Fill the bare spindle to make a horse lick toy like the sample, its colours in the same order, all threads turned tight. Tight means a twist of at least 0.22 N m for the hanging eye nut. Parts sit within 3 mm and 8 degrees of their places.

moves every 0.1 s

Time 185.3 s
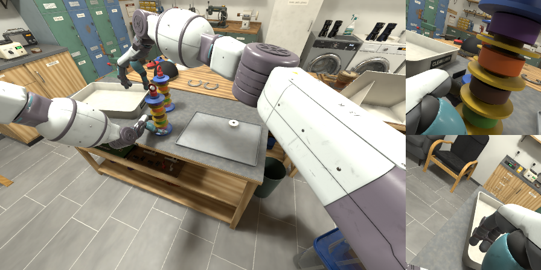C544 R423580415500600500404500528073t524513653i534607655m509606654e530537336 L440641413566563541544512411086t530494653i530390655m510386653e373526311 E498545

R497504509t495498500
R498504509t496497500
R499503509t496497500
R499503509
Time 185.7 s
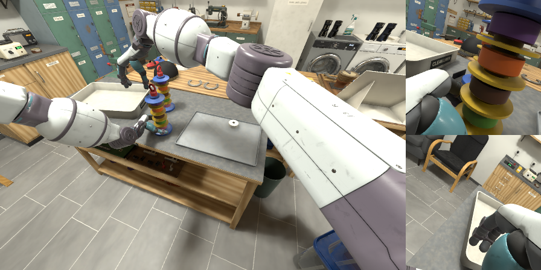C544 R422580418500600500404500528075t522511654i534607655m509606654e526537335 L439641413566563541544512411086t530494653i530390655m510386653e373526311 E498545

R499503510
R500504509t497497499
R502504509
R503504509
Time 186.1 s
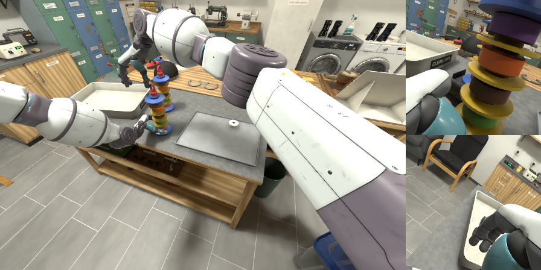C544 R422580420500600501404500528075t520511653i534607655m509606654e523537335 L440641413566563541544512411086t530494653i530390655m510386653e373526311 E498545

R504503508t499496500
R504503507
R505503507t500495500
R505504507
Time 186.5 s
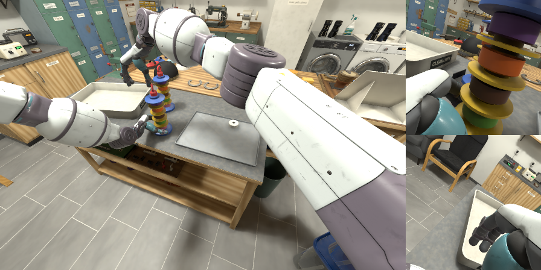C544 R424580422500600501404500528075t520511653i534607655m509606654e523537335 L440641413566563541544512411086t530494653i530390655m510386653e373526311 E498545

R505504506t501495500
R506504505
R506504504
R506504503e509498503
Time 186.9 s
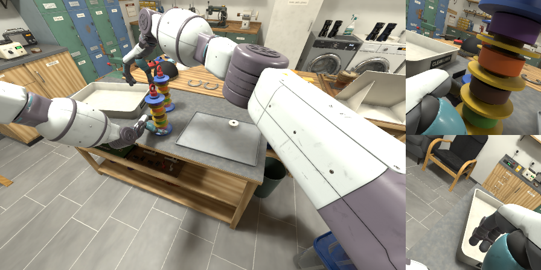C544 R426580422500600501404500528077t520509653i534607655m509606654e525538335 L440641413566563541544512411086t530494653i530390655m510386653e373526311 E498545

R506504503t501496500
R506503502t501496499
R506503501t502496499
R505503499
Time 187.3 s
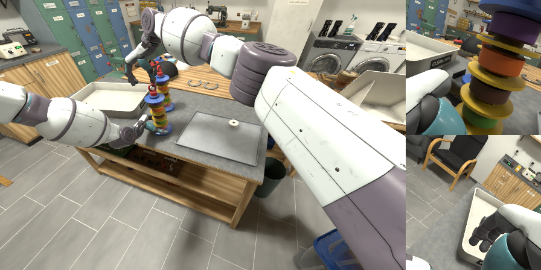C544 R429580422500600501404500528077t520509653i534607655m509606654e529537336 L440641413566563541544512411086t530494653i530390655m510386653e373526310 E498545

R504504498
hold
Rt503496501
hold
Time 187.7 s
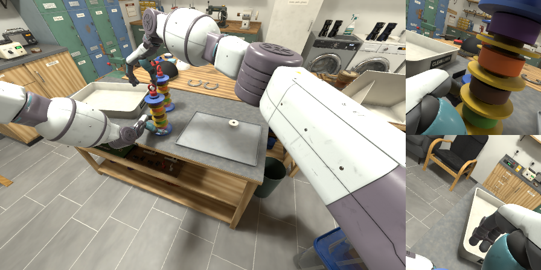C544 R430580421500600501404500528077t520509653i534607655m509606654e532537336 L439641413566563541544512411086t530494653i530390655m510386653e373526310 E498545

hold
R500503502t504497500
R501503501
R501502500
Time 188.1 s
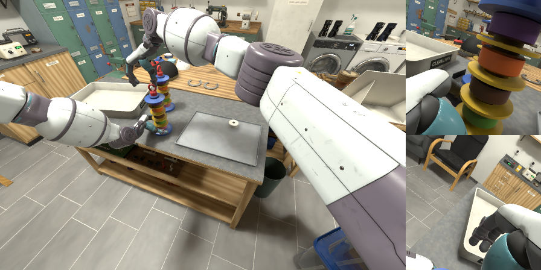C544 R430580421500600501404500528077t520509653i534607655m509606654e532537336 L440641413566563541544512411086t530494653i530390655m510386653e373526310 E498545

R501502498t504497500
R501502497
R501502496
R500503496t505497500
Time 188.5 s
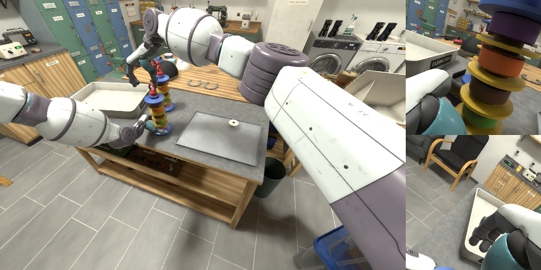C544 R431579419500600501404500527078t520508653i534607655m509606654e536537337 L439641413566563541544512411086t530494653i530390655m510386653e373526310 E498545

R498503496
R497503496
R496503496
R495503496t506500500
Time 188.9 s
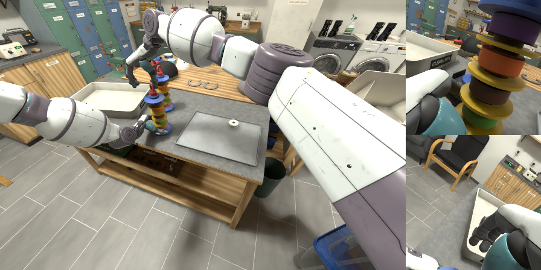C544 R431580417500600501404500527080t520506653i534607655m509606654e538538337 L439641413566563541544512411086t530494653i530390655m510386653e373526310 E498545

R494503496t506501500
R493503497t507503501
R500502503t507505501 L499503502500500500500
Rt508506501
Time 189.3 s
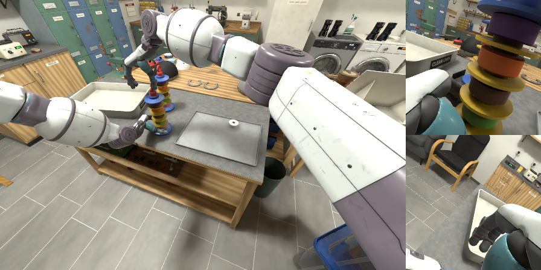C544 R431580415500600501404500527081t522505653i534607655m509606654e538538337 L439640412566563541544513411086t529494653i530390655m509387654e372525310 E498545

Rt506506500
Rt502505500 Lt494499500
Rt501506500 L500506500
Rt500505500
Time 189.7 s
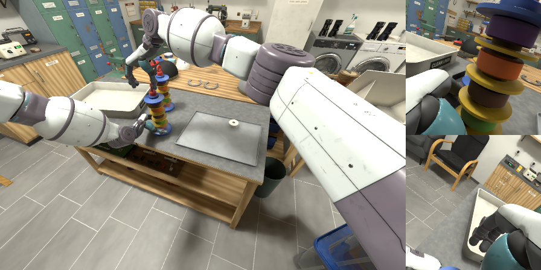C544 R431580416500600500404500528079t525508653i534607655m509606654e539537336 L439640413566563541544513411087t527496653i530390655m507388654e372525309 E498545

R500502499t498502500i500499500m500498500 Lt495498500
R509504499t497501500i500495500m500495500 Lt495497500
R516505499499500500500t498500500i500492500m500491500 Li500501500
R515505499i500489500m500489500
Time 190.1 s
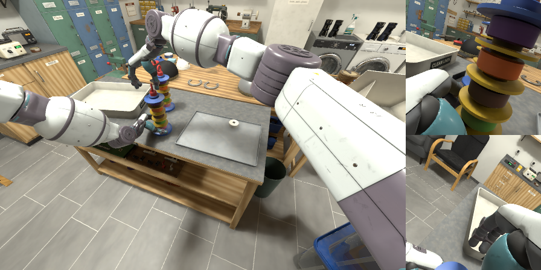C544 R435580415500600500404500528073t522509653i534602655m509602654e543538337 L440640413566563541544513411087t527496653i530390655m507388654e373525309 E498545

R509503498t499502500i499500500m500501500
R504503496t500509500i500499500m500500499
R503502497t500502500i500498500m500498500 Lt495498500i500499500
R502502499t500503500i500495500
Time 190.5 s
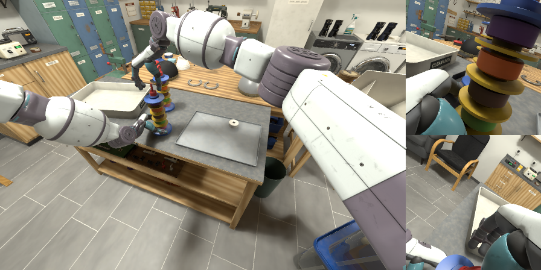C544 R438581413500600500404500528064t522514653i534598655m509598654e548539337 L439640413566563541544513411086t526496653i530390655m507388654e373525309 E498545

Rt500504500i500495500m500496501
R500502501m500498501
Rt500505500 Lt495499500
Rt500505500m500499500
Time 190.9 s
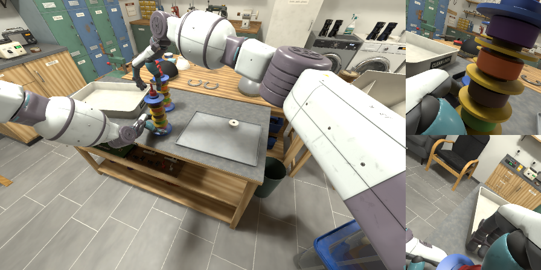C544 R438581413500600500404500528056t522517653i534594655m509594655e548539337 L439640413566563541544513411087t526496653i530390655m507388654e372525309 E498545

Rt499505500
R500504501t499505500i500496500m500496500 L500507500t495497500
R500507501t500505500i500494500m500494500 L500510500i500501500e497509499
R500510502t500505500i500494500 L500512501e495513498
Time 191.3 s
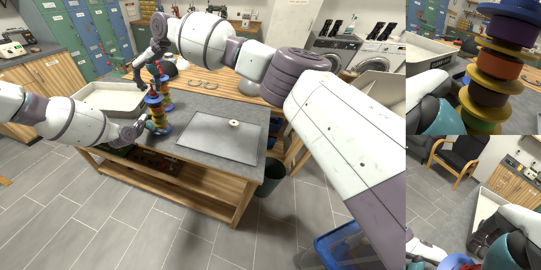C544 R438581413500600500404500528049t521522653i534591655m509592655e548540337 L439640413566563541544513411087t526496653i530390655m507388654e372526309 E498545

R500511503t500504500i500494500m500494500 L500514500e494514497
R501511503t500504500i500494500m500494500 L500516500t494498500e496516499
R501511504t500504500i500494500m500494500 L500518501i500499500
R501510504t500505500i500494500m500494500 L500518501
